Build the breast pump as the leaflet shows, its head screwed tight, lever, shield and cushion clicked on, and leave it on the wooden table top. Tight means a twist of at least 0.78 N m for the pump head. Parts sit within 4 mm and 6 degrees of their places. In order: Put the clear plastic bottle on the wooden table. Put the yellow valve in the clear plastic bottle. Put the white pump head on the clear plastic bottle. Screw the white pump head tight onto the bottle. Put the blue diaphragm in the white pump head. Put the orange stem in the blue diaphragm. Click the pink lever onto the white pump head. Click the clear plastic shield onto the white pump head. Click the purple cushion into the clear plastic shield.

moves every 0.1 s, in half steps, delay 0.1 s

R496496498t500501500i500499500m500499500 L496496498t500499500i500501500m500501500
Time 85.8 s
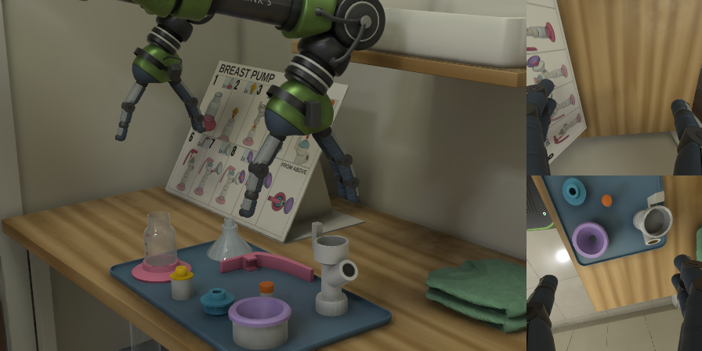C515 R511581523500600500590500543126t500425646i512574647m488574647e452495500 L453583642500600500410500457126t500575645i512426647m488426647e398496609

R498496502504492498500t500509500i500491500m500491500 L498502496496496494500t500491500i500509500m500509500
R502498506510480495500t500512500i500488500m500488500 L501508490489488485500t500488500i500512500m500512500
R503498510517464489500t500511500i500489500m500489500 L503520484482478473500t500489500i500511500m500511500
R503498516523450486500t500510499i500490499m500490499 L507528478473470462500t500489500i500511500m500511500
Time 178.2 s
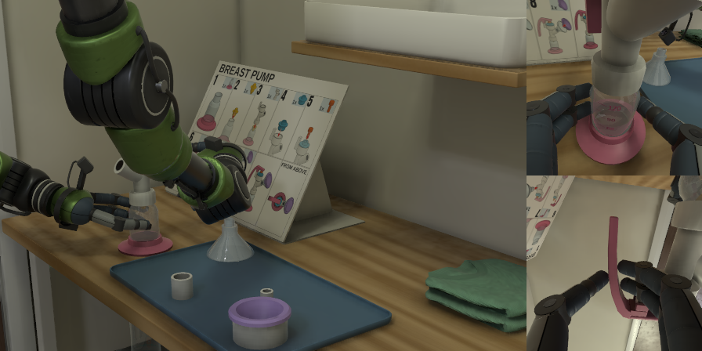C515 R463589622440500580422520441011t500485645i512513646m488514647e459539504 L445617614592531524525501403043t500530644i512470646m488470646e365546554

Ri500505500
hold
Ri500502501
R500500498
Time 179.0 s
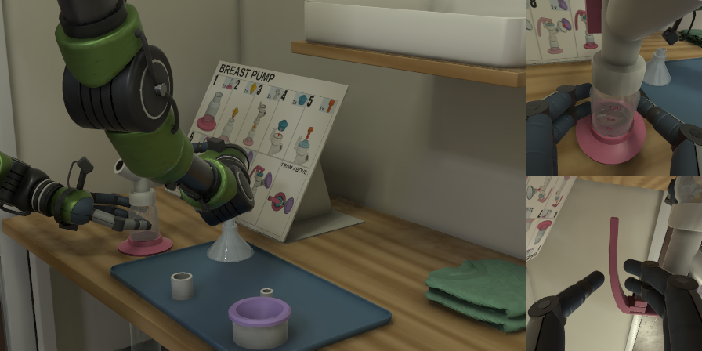C515 R465589620440501580422520441021t500480645i512519647m488519647e459540503 L445617614592531524525501403043t500531644i512470646m488470646e365546554

R526466448502482470500
R509448462503472454500
R494436476504466444500
R485434485502462438500t500504500i500495500m500496500
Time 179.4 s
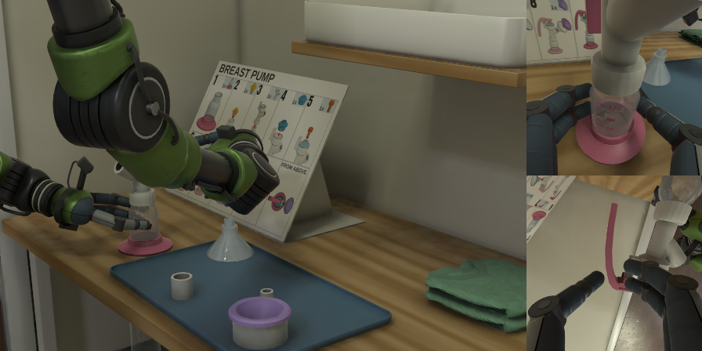C515 R468584612432512573434535433022t500480645i512519647m488519647e458543493 L445617614592531524526501403043t500530644i512469646m488470646e365546554

R479436489500462436500i500494500m500495500
R474438492496464436500t500504500i500494500m500495500
R474444496492464435500t500505500i500494500m500495500
R472450500490466435500i500494500m500495500
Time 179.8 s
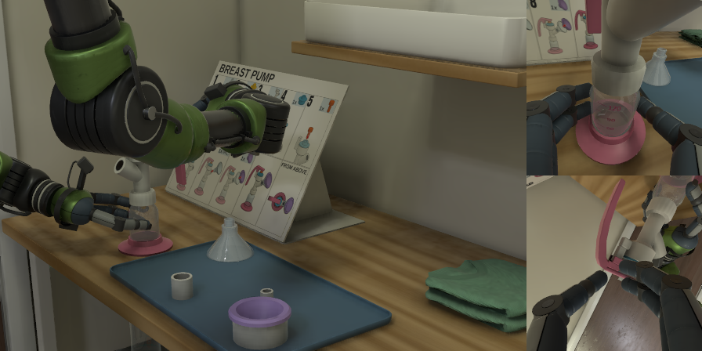C515 R465573610428538558466553422012t500484645i512513647m488514647e458544491 L445617614592531524525501403043t500530644i512469646m488470646e365546554

R472458506486466435500t500505500i500494500m500495500
R471468510484468435500t500505500i500494500m500495500
R473472514480468435500t500505500i500495500m500495500
R473478516480468435500t500505500m500495500
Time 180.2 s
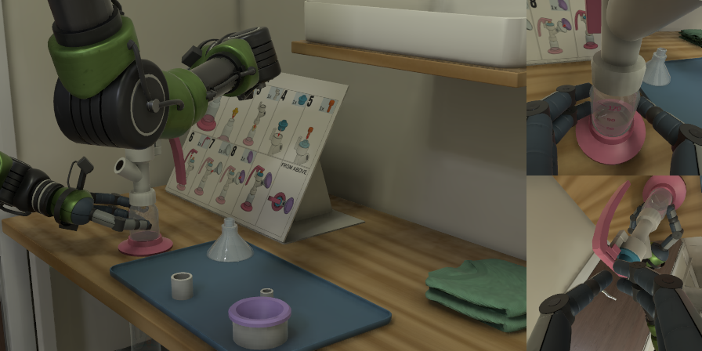C515 R460568611438568540503553415001t500490645i512507647m488509647e458543495 L445617614592531524525501403043t500530644i512470646m488470646e365546554

R475478520478468436500t500501499i500498499m500498499
R474482522476470436500t500506498i500495498m500495498
R478484527474472436500t500510495i500491496m500491496
R480486527472472436500t500514493i500489494m500489495
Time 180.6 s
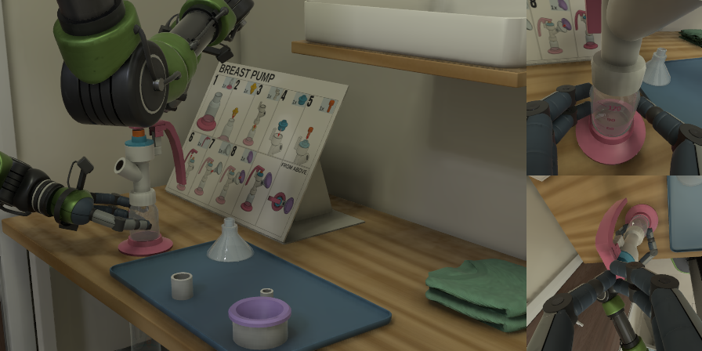C515 R456565614463590520536534413000t500494644i512503646m488504646e457539505 L445617614592531524525501403043t500530644i512470646m488470646e365546554

R482490527474474440500t500506497i500494497m500495498
R484498523475476448500t500500501i500499499m500501500
R489514515483484463500
R493528508490490477500i500499500
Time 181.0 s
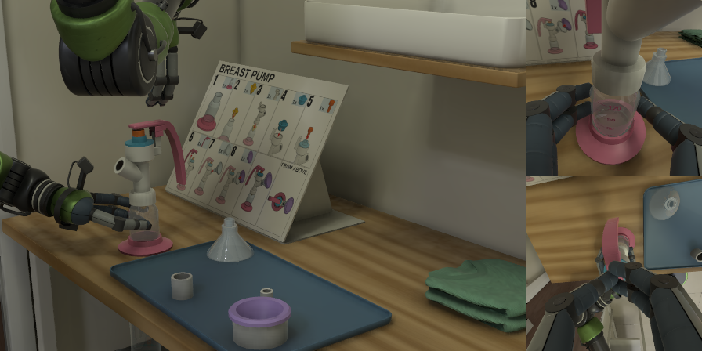C515 R454564618493600503555506417000t500495644i512503646m488504646e454532518 L445617614592531524525501403043t500530644i512470646m488470646e365546554

R498528502m500499500
Rt500501499
hold
hold
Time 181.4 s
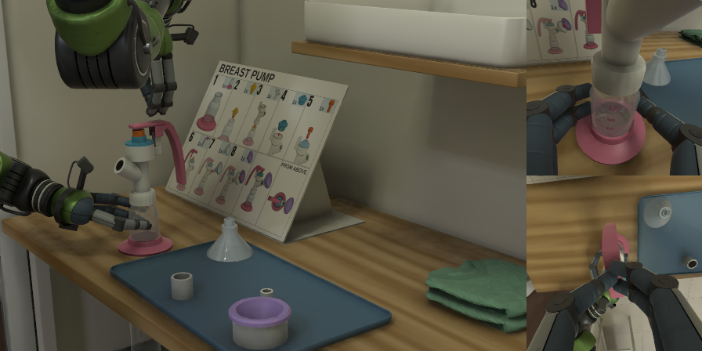C515 R454568619500600499558499418000t500495645i512503647m488504646e452531521 L445617614592531524525501403043t500530644i512470646m488470646e365546554

hold
R500506498
R500512498
R500518496
R500520496
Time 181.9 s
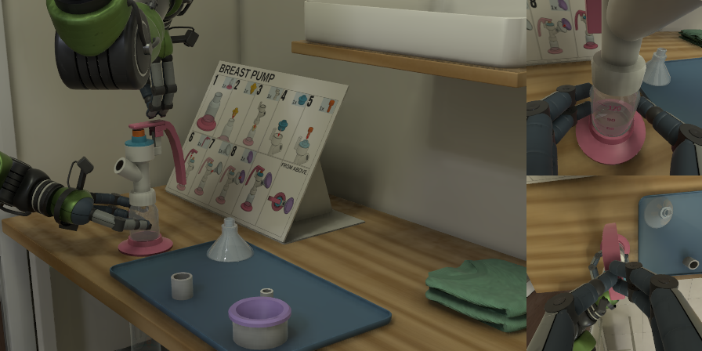C515 R454569619500600500558500418000t500495644i512503646m488504646e452531521 L445617614592531524525501403043t500530644i512470646m488470646e365546554

R500522498
R500522498
R500528498t500503499i500497499m500497499
R500534498t500509496i500493497m500493497
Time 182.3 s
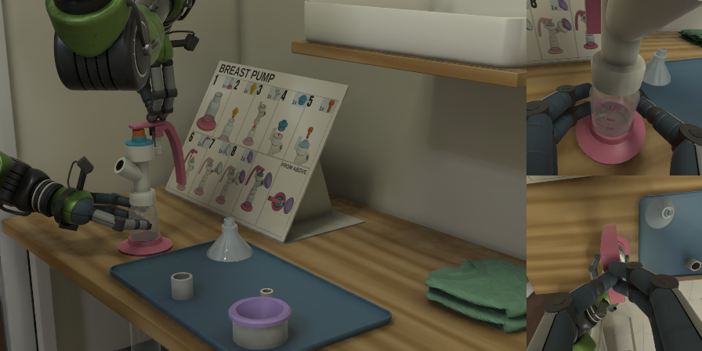C515 R454571619500600500558500418000t500495644i512503646m488504646e452531521 L445617614592531525526501403043t500530644i512469646m488470646e365545555

Rt500513493i500489495m500490495
R500532496t500511494i500490496m500491496
Rt500510495
hold
hold
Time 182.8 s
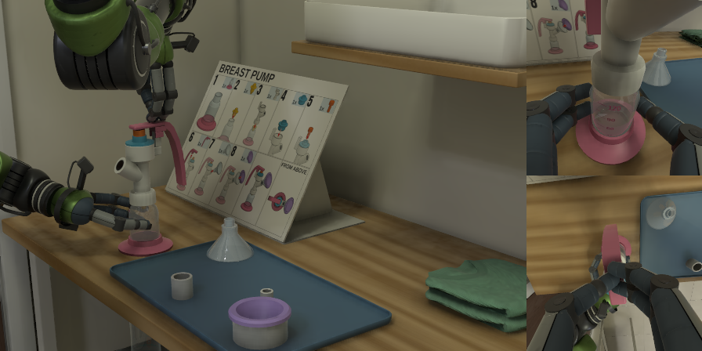C515 R454572619500600501558501418000t500497643i512501644m488502644e452531521 L445617614592531525526501403043t500530644i512469646m488470646e365545555

R500502496498500500500
R506480494498502500500
R535478484500508500500 L500502498
R568488471502518502500i500492496m500492497 L500498496500500500500
R589530456502524502500t500503498i500499498m500499499 L500498496
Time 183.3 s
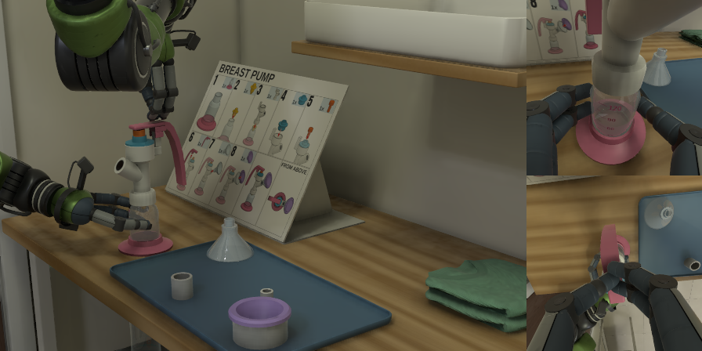C515 R455570619500600500557500418000t500497643i512501645m488502645e452531520 L445617614592531524526500403043t500531645i512470646m488470646e365546554

R592570450500528502500t500488501i500513500m500512501 L500498496
R586602448498526500500t500479502i500521501m500521501
R578614449498526500500t500479503i500521502m500520502 L500498496500498500500
R572618449498526498500 L500498496500488500500
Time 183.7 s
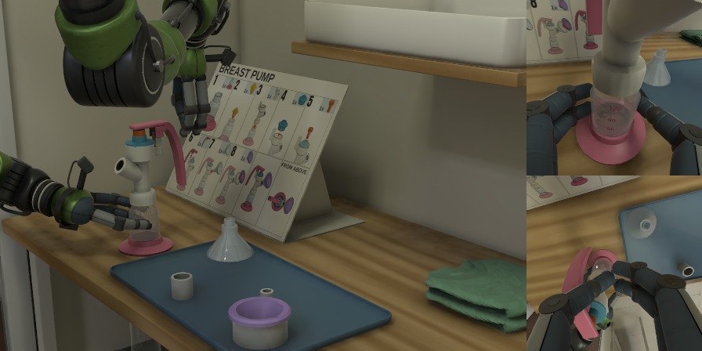C515 R470579612499600500544501410006t500487644i512511645m488511645e456535513 L445617614592531525526500403043t500531645i512470646m488470646e364546554

R566614450500524498500 L500496494500476500500
R555598456500520496500 L501496492502462500500
R543576463500516498500 L503496490502452500500
R526546476500510498500 L503496490500446500500
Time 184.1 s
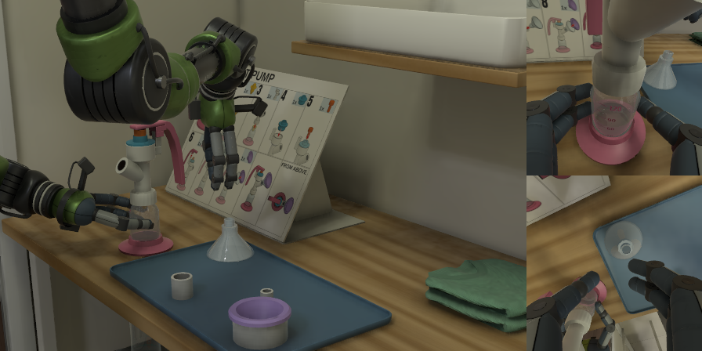C515 R481598604499600500531500405032t500474646i512524647m488524647e458538506 L446617613589531534536500407043t500531645i512470646m488470646e362547547

L503496492500444498500
L500498494500450498500
L500502494500460500500
R500500500 L498502496500476500500
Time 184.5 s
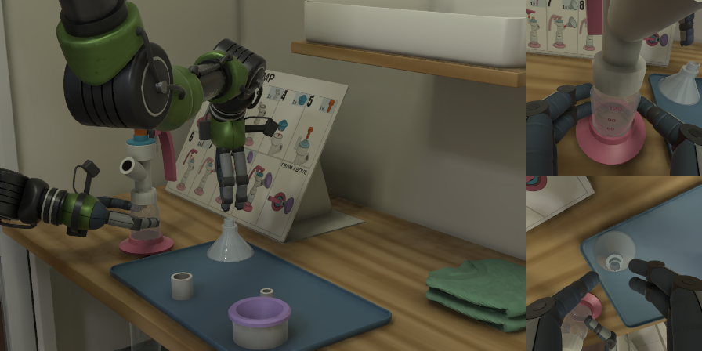C515 R485604601500600500527500404032t500474646i512524647m488524647e458539504 L446616613574531560563500422043t500531645i512470646m488470646e356548534

hold
hold
hold
hold
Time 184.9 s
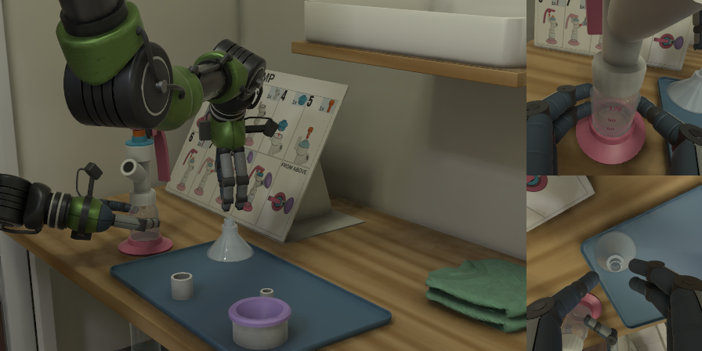C515 R485604601500600500527500404032t500474646i512524647m488524647e458539504 L446617613567531567571500429043t500531645i512470646m488470646e354548532

R498512498
R498526498
R498542496502502500500
R498548498
R496548496
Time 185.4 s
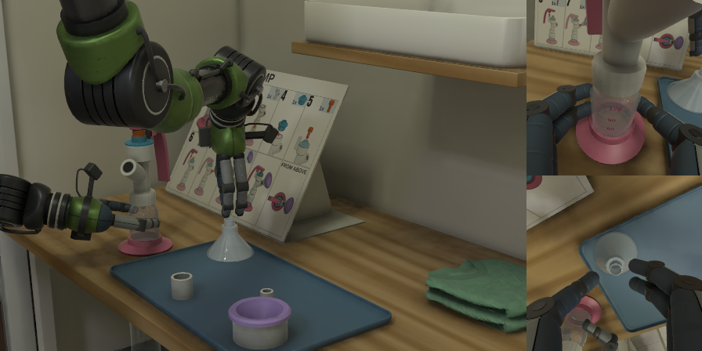C515 R485607601500600500527500404032t500474646i512524647m488524647e459539505 L446617613567531567571500429043t500531645i512470646m488470646e354548532

R498538498
R498524498
hold
hold
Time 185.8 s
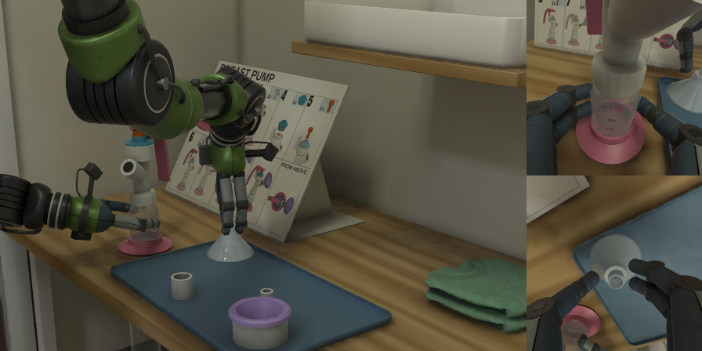C515 R485615601500600500526500403032t500474646i512524647m488524647e459538506 L446617613567531567571500429043t500531645i512470646m488470646e354548532

Rt500505500i500496500m500495500
Rt500506500i500495500
Rt500506500i500495500m500494500
Rt500506500i500495500m500494500
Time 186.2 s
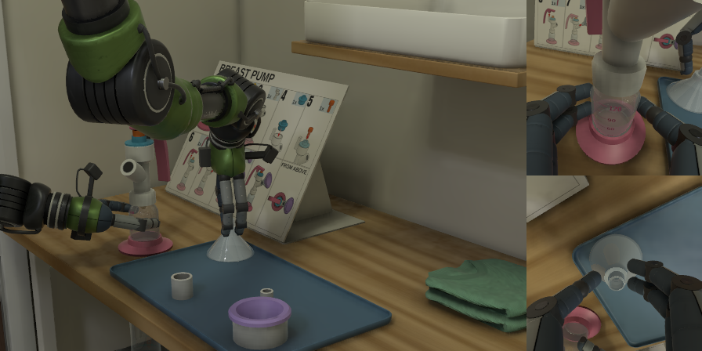C515 R484615601500600500526500403026t500478646i512522647m488521647e459538506 L446617613567531567571500429043t500531645i512470646m488470646e354548532

Rt500506500i500495500m500494500
Rt500501500i500495500m500499500
Rt500504498i500498499m500496498
Rt500510496i500494498m500492497
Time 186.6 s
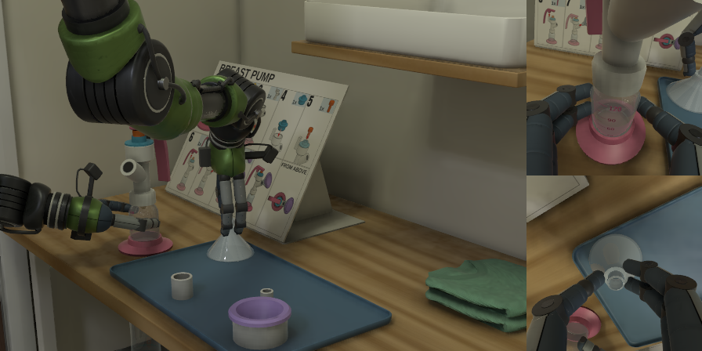C515 R484615601500600500526500403019t500481647i512518647m488518648e459538506 L446617613567531567571500429043t500531645i512470646m488470646e354548532

Rt500516493i500490496m500488495
Rt500513495i500492497m500490497
Ri500491497
Rt500511496
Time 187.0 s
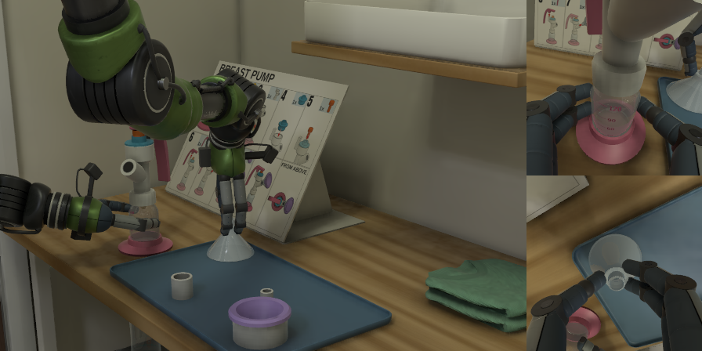C515 R484615601500600500526500403017t500483645i512517647m488517647e459538506 L446617613567531567571500429043t500531645i512470646m488470646e354548532

Rm500489496
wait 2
R498478498 Lt500482495i500516496m500516495
R498456494500500504500 Lt500501500i500501500m500501500
R491442481503504518500 Lt500501500i500499500m500499500
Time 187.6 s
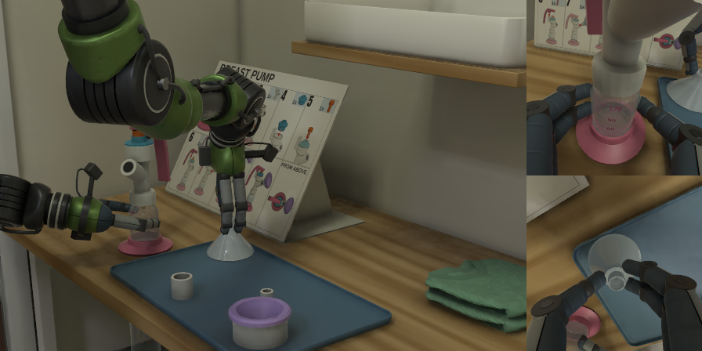C515 R484614601500600500526500403017t500483645i512517647m488517647e459538506 L446617613567531567571500429044t500531645i512470646m488470646e354548532

R485444463506510534500 Lt500502500i500497500m500497500
R477456448506516553500 Lt500502500i500496500m500496500
R474466440506518563500t500513495i500490496m500488496 Lt500507500i500492500m500491500
R474470440503518568500t500514495i500489496m500487496 Lt500516500i500485500m500484500
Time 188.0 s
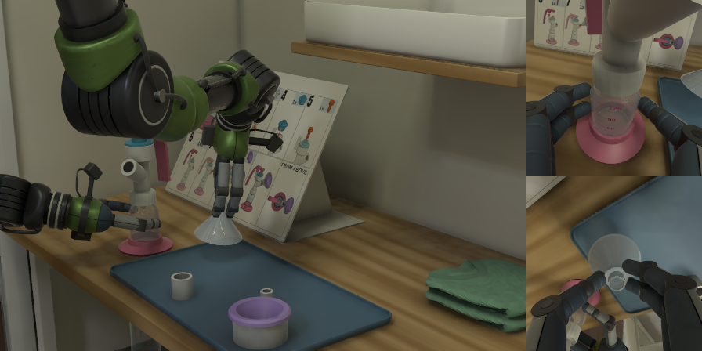C515 R481605596480598504519508402017t500483645i512517647m488517647e459541500 L446617613567531567571500429051t500535645i512466646m488466646e354548532

R476468444503516570500t500516494i500487495m500486495 L496498496t500519500i500481500m500481500
R480464446499512570500 L479486479t500514500m500486500
R481460449497510570500 L463472455500502498500i500492500
R485450451493506570500t500515494 L457450425495510488500
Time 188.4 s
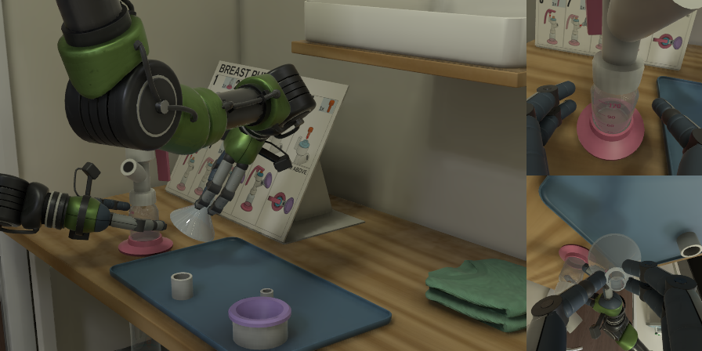C515 R477599586443582508506514401016t500483645i512517646m488517647e461542494 L444616611567531567571500429088t500553645i512448646m488448646e354547531

R485440453489502569500 L465432403488522475500
R485434453487498569500t500510496i500491497m500489496 L483420393481534461500
R483434455485494569500t500512496i500490497m500488496 L501414392477544452500
R481438457485490569500t500511497i500491497m500489497 L511414397475550448500
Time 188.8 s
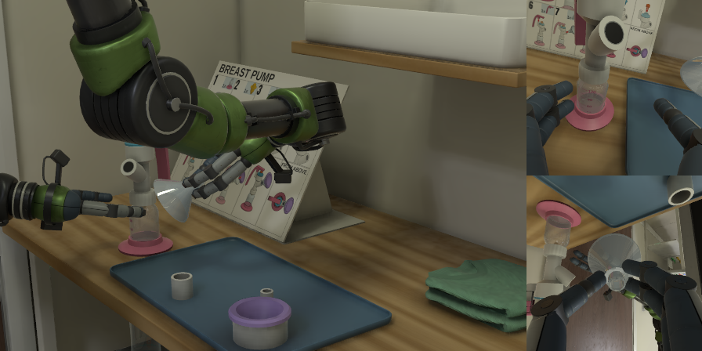C515 R473589578416554505500509400017t500483645i512517646m488517647e466541494 L439605595579525556560485421091t500554645i512446646m488447646e346545519

R477444460486488565500t500512496m500489496 L515412401475552448500
R476454464488488555500t500513495i500489496m500488495 L515412405475554448500
R480462471489490543500t500511496i500491497m500490496 L512414411477554450500
R485476479494494526500 L509424424483548457500
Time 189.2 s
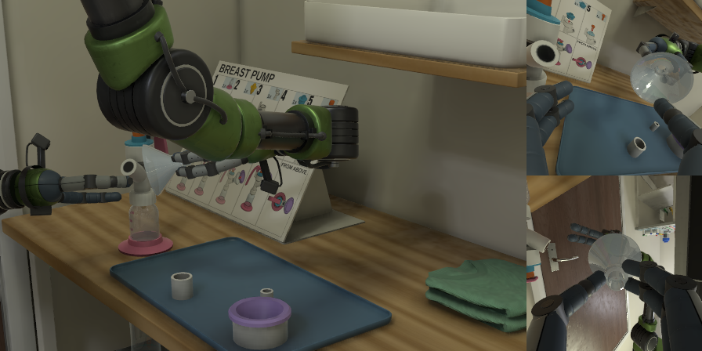C515 R470579572402520497504501400017t500483645i512517646m488517647e470540496 L442590578596506527527460412091t500554645i512446646m488447646e346545517

L506438442486540467500
R496496496500500504500 L502462464491524479500
L501480482
L500494494498504496500
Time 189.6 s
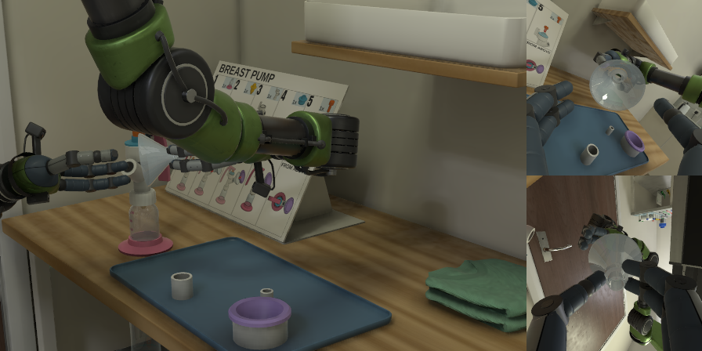C515 R468577570401512494506500400017t500483645i512517646m488517647e470540496 L444580568599490507501451413091t500554645i512446646m488447646e347546521

hold
hold
hold
hold
L510498499500500498500
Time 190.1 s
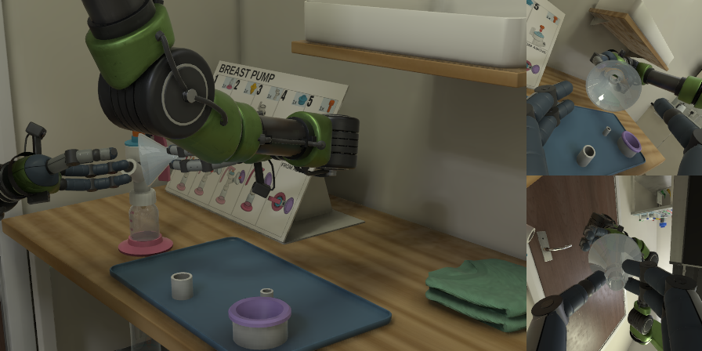C515 R468577570401512495505500400017t500483645i512517646m488517647e470540496 L444580568599488506499450413091t500554645i512446646m488447646e348546522

L524498498500502496500
L538496499
L544496499500502496500
L542494501
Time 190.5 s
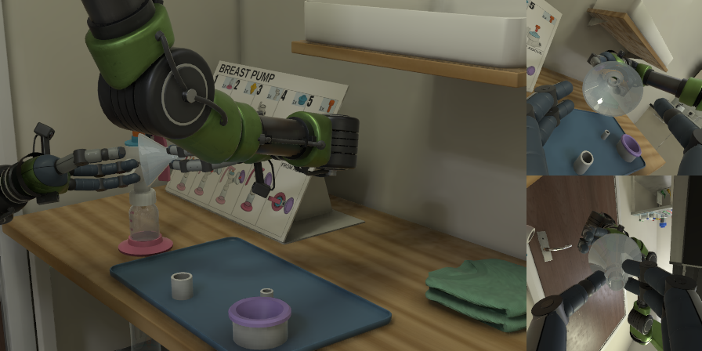C515 R468577570401512495505500400017t500483645i512517646m488517647e470540496 L448579568599487505498450413091t500554645i512446646m488447646e348547524

L534496500
L520496499
hold
hold
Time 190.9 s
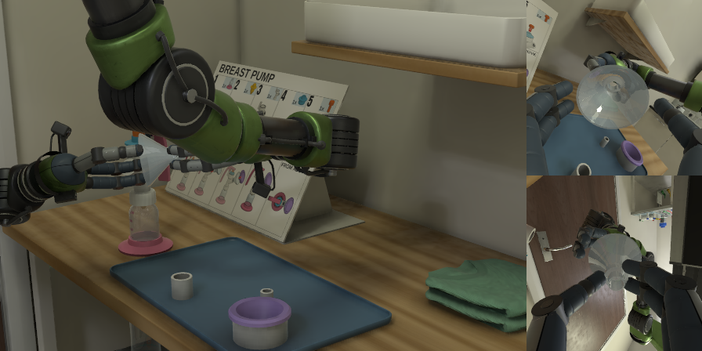C515 R468577570401512495505500400017t500483645i512517646m488517647e470540496 L454579568599486505497450413091t500554645i512446646m488447646e350547528

Lt500494500i500505500m500505500
Lm500506500
Lt500494500i500506500
Lt500494500i500506500m500506500
Lt500494500i500505500m500506500
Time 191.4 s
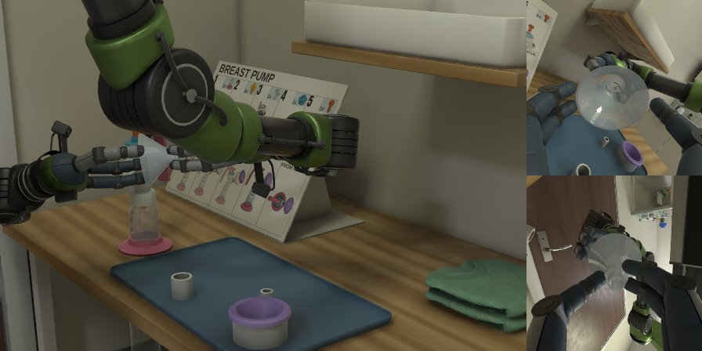C515 R468577570401512495505500400017t500483645i512517646m488517647e470540496 L454579568599486505497450413081t500549645i512451646m488451646e350547528

Lt500494500i500505500
Lt500497500i500502500m500502500
Lt500494500i500505500m500505500
Lt500490500i500508500m500508500
Lt500489500i500509500
Lt500488499i500509500m500509500
hold
Lt500489499i500509500m500509500
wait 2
Rt500505498i500495498m500495498
Rt500501500i500499500m500499500
Rt500499500i500502500m500501500
Rt500498500i500503500m500503500
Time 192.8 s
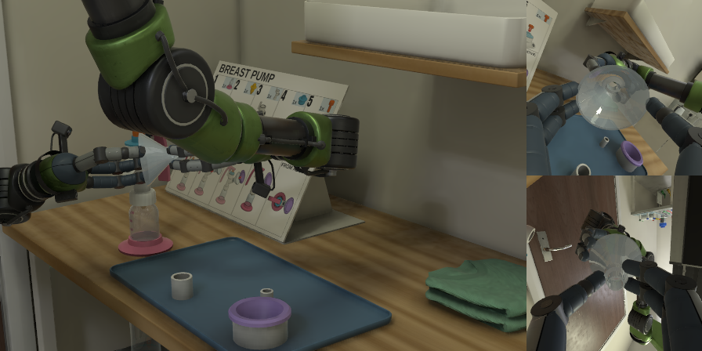C515 R468577570401512495505500400020t500481646i512518647m488518647e470540496 L454579568599486505497450413072t500544645i512454647m488455646e350547528

Rt500497500i500504500m500504500
Rt500495500i500504500m500504500
Rt500496500
hold
hold
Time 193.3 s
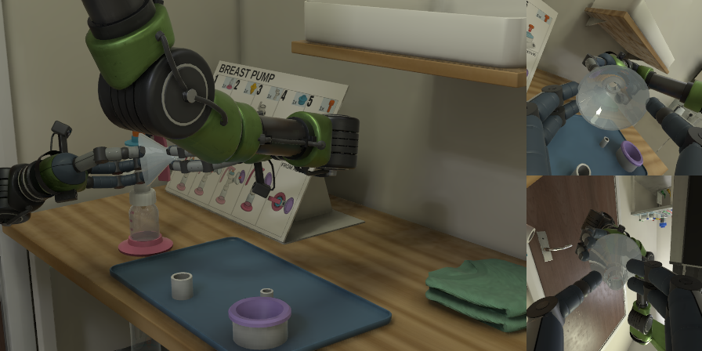C515 R468577570401512495505500400029t500476646i512523647m488522647e470540496 L454579568599486505497450413072t500544645i512454647m488455646e350547528

hold
R510498499
R528494500
R552488504504504496500
R568478509513510489500
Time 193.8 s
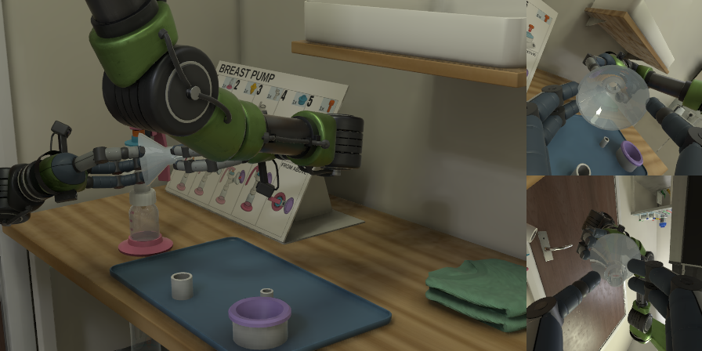C515 R471577570401512495505500400030t500476646i512523647m488523647e471539497 L454579568599486505497450413072t500544645i512454647m488455646e350547528

R561470512525520480500t500492500i500508500m500508500
R541462517538532471500t500485500i500515500m500515500
R517458517546538465500 L496498498502498506500
R505454518551542461500 L494498500503494516500
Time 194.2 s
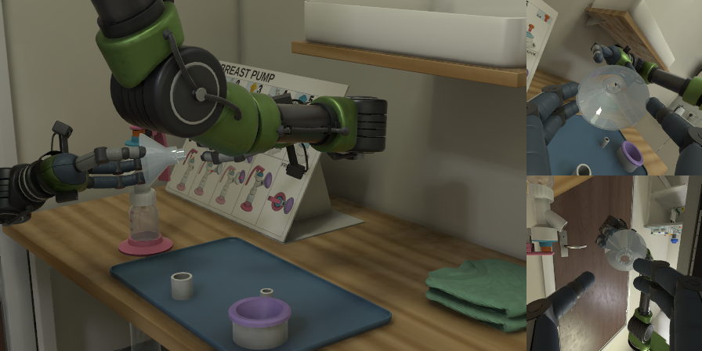C515 R481572573403524510494515401048t500466646i512532647m488532647e473539495 L454579569599486505497450413072t500544645i512454647m488455646e350547528

R492456526551536457500 L490496501502488532500
R480460535547524451500 L490496505503480544500
R463466548540508443500 L487494507502474556500
R450472557532494436500 L485494509502472560500
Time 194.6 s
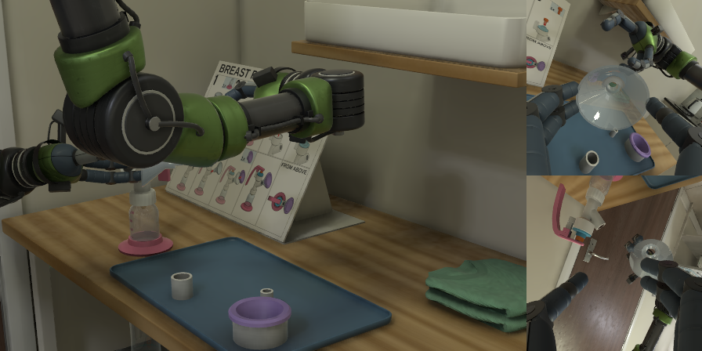C515 R480566579416541536484546412059t500461646i512537647m488537647e462544484 L453579569599505512513453413072t500544645i512454647m488455646e345546522

R440478560525482432500 L481492511502468562500
R436484562517472431500 L475492510502464560500
R434490562509464432500 L471494510504460558500
R434496562502458436500 L465496510506456557500
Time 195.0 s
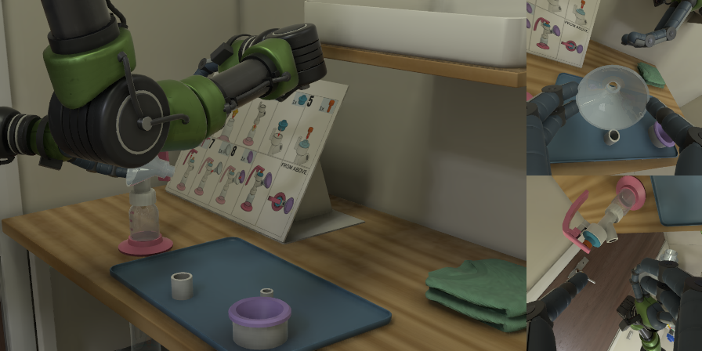C515 R470563589433566535514558420059t500461646i512538647m488537647e458545485 L450579571587539530544464418072t500544645i512454647m488455646e334542513

R436500556498458442500 L461496509507454551500
R442500550496460448500 L457498509509454541500
R449502545495464454500 L455500507510456531500
R457502539495468460500 L453504507512460523500
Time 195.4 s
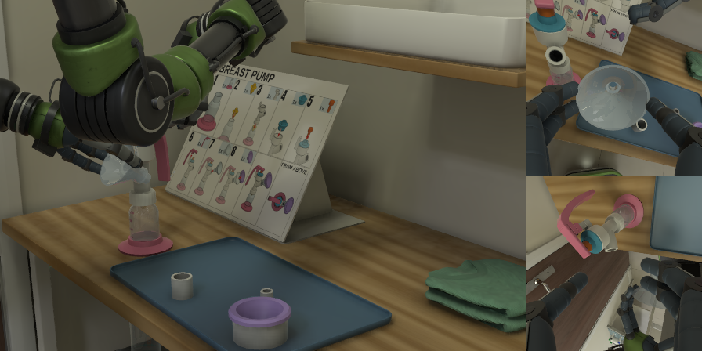C515 R461564598453586521551546427059t500461646i512538647m488537647e459542496 L443580573562560551571484432072t500544645i512454647m488455646e322538515

R464504534494472466500 L453506507513464515500
R468504530494474470500 L455508507513468509500
R470506530494474470500 L456510505514470507500
R465506536494470466500 L467508518512474505500
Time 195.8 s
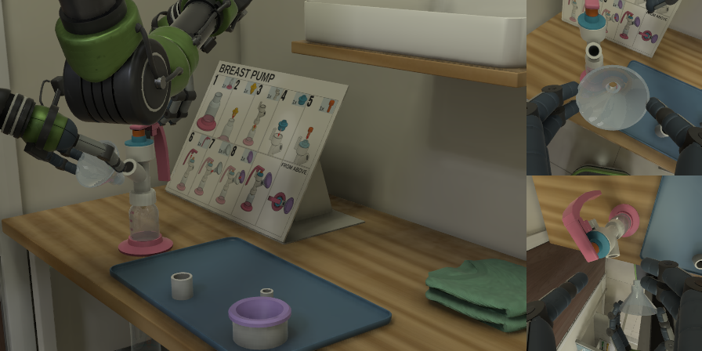C515 R455565604469594511571531437059t500461646i512538647m488537647e458538506 L435581575544560566585496447072t500544645i512454647m488455646e314536522

R457510545493464457500 L483506537510478503500
R455510547491462455500 L495504542508484501500
R459510541491466459500 L500502530
R472506526494476472500
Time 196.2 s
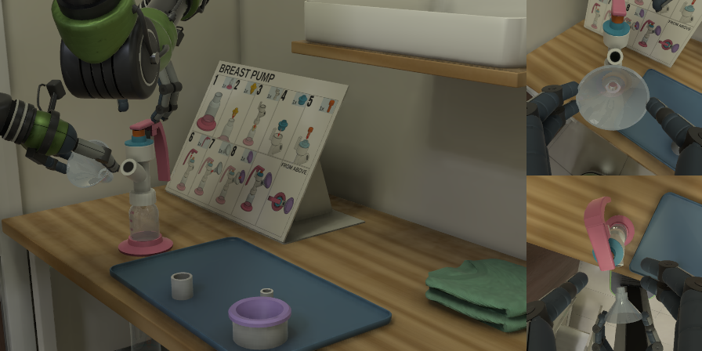C515 R449567611490600502587509452059t500461646i512538647m488537647e454533517 L431583581535557574591500458072t500544645i512454647m488455646e314536524

hold
hold
R500498498
R500498498500500500500
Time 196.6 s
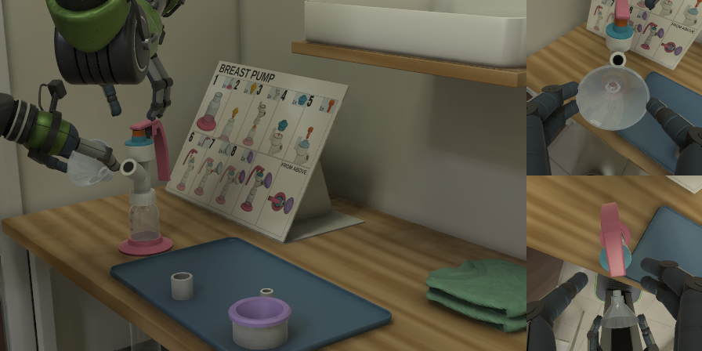C515 R446568614500600500591500459059t500461646i512538647m488537647e451529523 L431583582534557575591500458072t500544645i512454647m488455646e314536524

R500498498
hold
hold
R500500496
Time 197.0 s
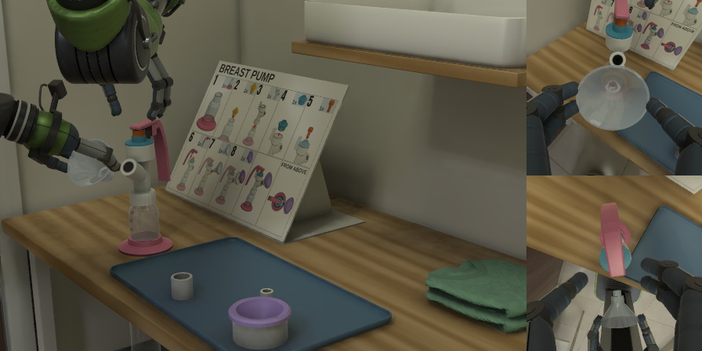C515 R446568614500600499591500459059t500461646i512538647m488537647e451529523 L431583582534557575591500458072t500544645i512454647m488455646e315536524

hold
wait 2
R502518496502498500500
R504538498502496498500
R504562498
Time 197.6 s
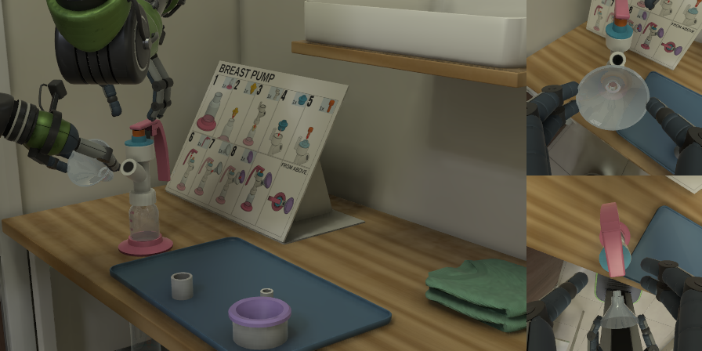C515 R446568614500600500591500459059t500461646i512538647m488537647e451529523 L431583582534557575591500458072t500544645i512454647m488455646e314536524

R502572498
R500568498
R500556496
R500534498
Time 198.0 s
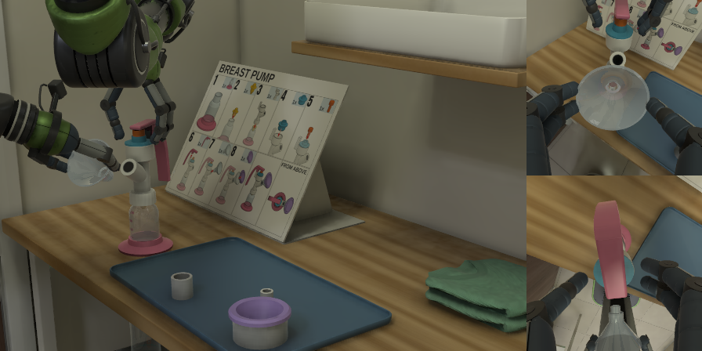C515 R447580614501600500592499460059t500461646i512538647m488537647e451530522 L431583582534557575591500458072t500544645i512454647m488455646e314536524

hold
hold
Rt500504500i500496500m500496500
Rt500505500i500495500m500495500
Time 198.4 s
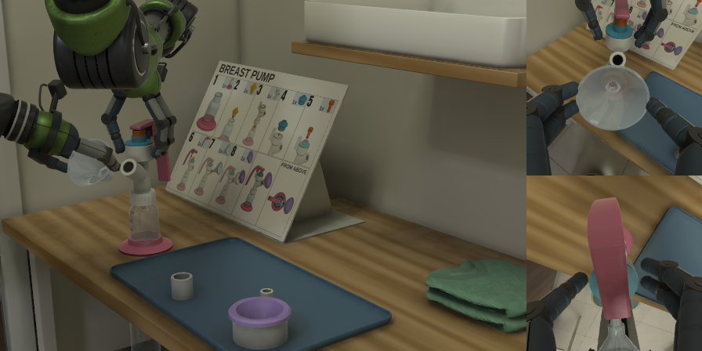C515 R447584614501600500592500460059t500461646i512538647m488537647e451531521 L431583582534557575591500458072t500544645i512454647m488455646e314536524

Rt500505500i500495500m500495500
Rt500505500i500495500m500494500
Rt500505500i500495500m500494500
Rt500506500i500495500m500494500
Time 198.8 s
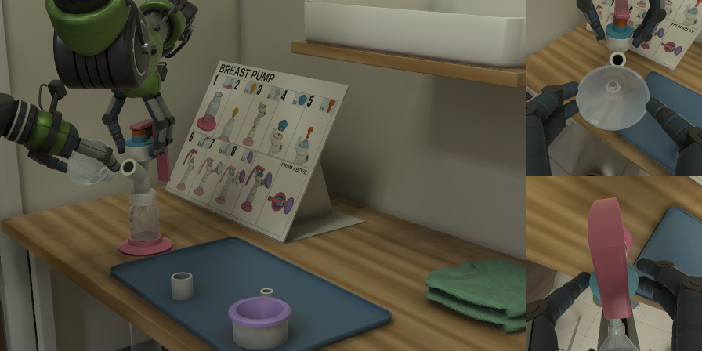C515 R447584614501600500592500460049t500466646i512533647m488532647e451531521 L431583582534557575591500458072t500544645i512454647m488455646e314536524

R500498496t500501500i500495500m500498500
Rt500502499i500499499m500498499
Rt500514496i500490498m500488497
Rt500528490i500481494m500479493
Rt500535485i500474491m500472490
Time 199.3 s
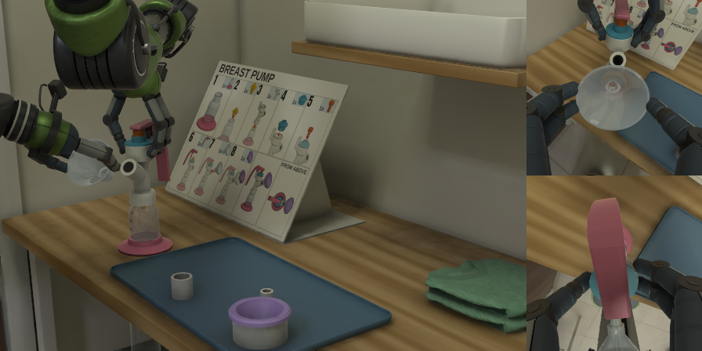C515 R447584614501600500592500460041t500470645i512528646m488529647e451531521 L431583582534557575591500458072t500544645i512454647m488455646e314536524

R500502498i500474491
R500504498m500471490
Ri500474491
R500504496t500532487
